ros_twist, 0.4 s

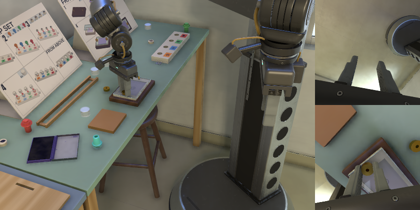R 365 -242 44, 0 0 -100, 13 -99 0, 22. L 381 419 351, 0 0 -100, -68 -74 0, 40. Base. Camera 866 804 781, -43 -70 -57, -84 54 -3

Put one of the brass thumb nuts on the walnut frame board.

right_twist: {linear: {x: 0.000, y: 0.000, z: 0.000}, angular: {x: 0.00, y: 0.00, z: 0.00}}
right_gripper: {position: 0.033}
left_twist: {linear: {x: 0.000, y: 0.000, z: 0.000}, angular: {x: 0.00, y: 0.00, z: 0.00}}
left_gripper: {position: 0.040}
cmd_vel: {linear: {x: 0.000, y: 0.000}, angular: {z: 0.000}}
